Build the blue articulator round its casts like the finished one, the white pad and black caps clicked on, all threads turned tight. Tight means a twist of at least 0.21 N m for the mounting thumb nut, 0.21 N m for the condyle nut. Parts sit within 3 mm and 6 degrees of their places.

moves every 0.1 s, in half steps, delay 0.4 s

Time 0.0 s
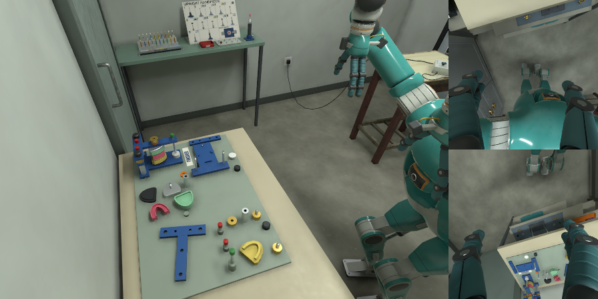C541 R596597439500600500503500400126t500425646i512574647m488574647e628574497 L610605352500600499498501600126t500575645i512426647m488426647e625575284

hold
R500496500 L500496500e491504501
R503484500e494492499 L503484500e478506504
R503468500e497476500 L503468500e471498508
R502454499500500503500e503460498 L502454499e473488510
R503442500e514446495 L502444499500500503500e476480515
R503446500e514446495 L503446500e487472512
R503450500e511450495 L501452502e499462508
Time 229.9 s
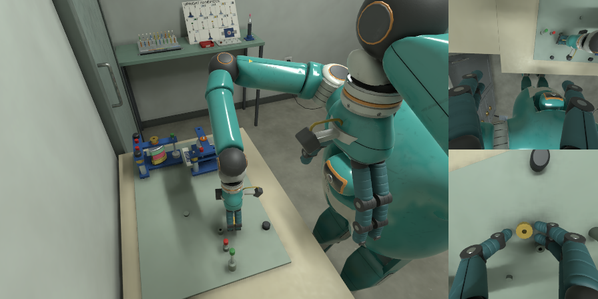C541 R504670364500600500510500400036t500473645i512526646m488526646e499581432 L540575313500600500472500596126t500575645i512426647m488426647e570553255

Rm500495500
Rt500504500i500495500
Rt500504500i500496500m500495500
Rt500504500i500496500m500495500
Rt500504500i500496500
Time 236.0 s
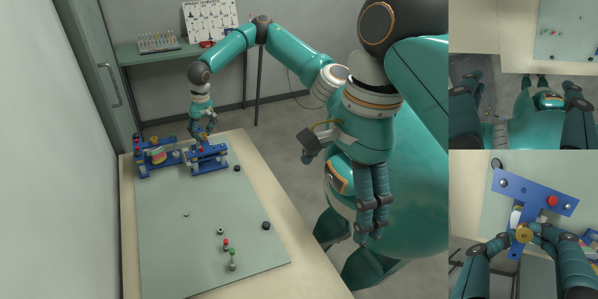C541 R480645435499600499417499444018t500482644i512516645m488518646e533571486 L540575313500600500472500596126t500575645i512426647m488426647e570553255

R500514500500622497500
R500514500499622498500
R498514501499620498500e498496497
R498514501499620498500
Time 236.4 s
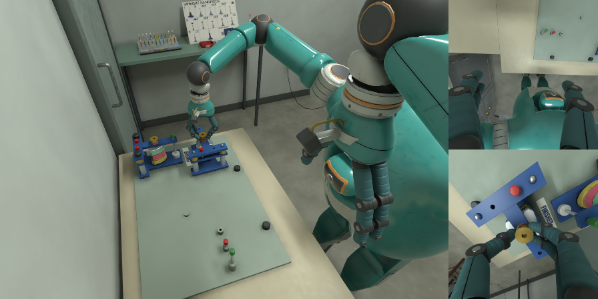C541 R479645435499600499404499527018t500482644i512516645m488518645e532570486 L540575313500600500472500596126t500575645i512426647m488426647e570553255

R498514501499622498500
R498514501499620498500
R498512501500614497500
R498506501500572497500
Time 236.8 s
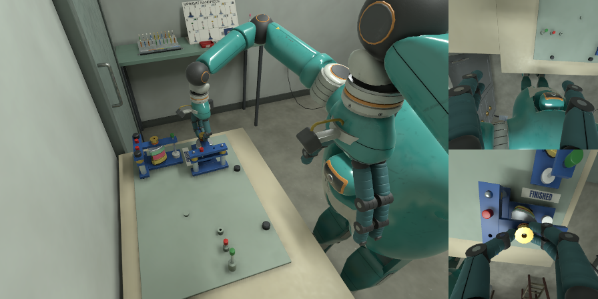C541 R479645435499600499460500592018t500482644i512516645m488518645e532570486 L540575313500600500472500596126t500575645i512426647m488426647e570553255

R500498500500528500500
R501498502500506500500
hold
R500500500
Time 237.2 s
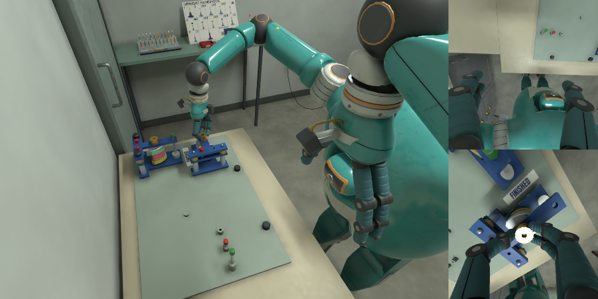C541 R479645435500600500539500592018t500482644i512516645m488518646e532570485 L540575313500600500472500596126t500575645i512426647m488426647e570553255

hold
Rt500519492i500487495m500485494
R500496500500498500500t500506498i500495499m500495499
R502492499500494500500t500499500i500501500m500501500
R502494499500486500500t500498500i500502500m500502500
R502496499500472500500t500497500i500503500m500503500
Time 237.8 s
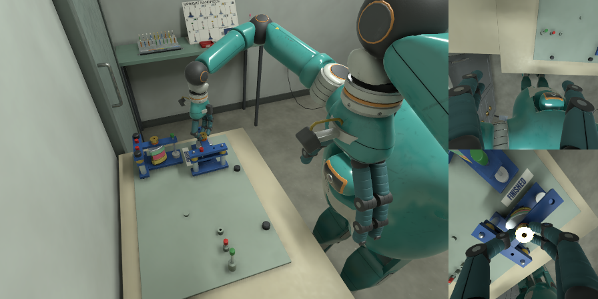C541 R479644435500600500544500590018t500481644i512517645m488518646e532570485 L540575313500600500472500596126t500575645i512426647m488426647e570552255

R502500499500436500500e502494499
R502500499500402500500m500502500
R502500499500386500500
R501502502500382500500
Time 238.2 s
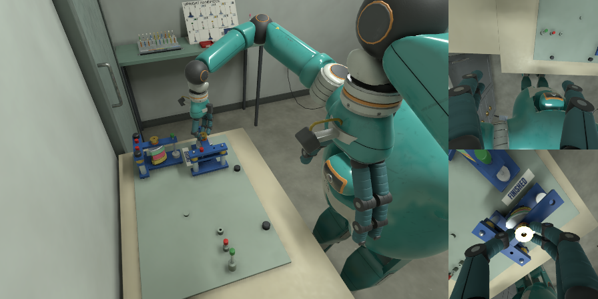C541 R479644435500600500540500592023t500479645i512519646m488520646e532570486 L540575313500600500472500596126t500575645i512426647m488426647e570552255

R501502502500380500500
R501502502500382500500
R503500500502382499500e503496500
R501500502500382500500i500502500m500501500
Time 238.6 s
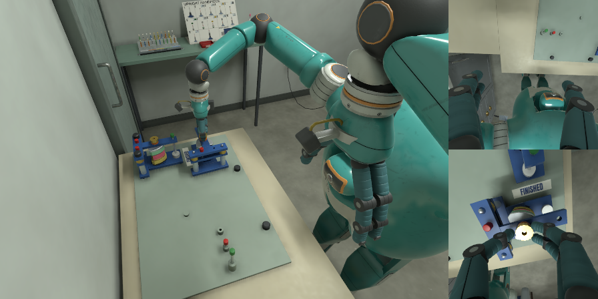C541 R479643435500600500479500598027t500477645i512521646m488522646e532569486 L540575313500600500472500596126t500575645i512426647m488426647e570552255

R501500502500382500500t500499500
R501500504500382500500
R500500503500382500500i500502500m500501500
R500502503500382500500t500499500
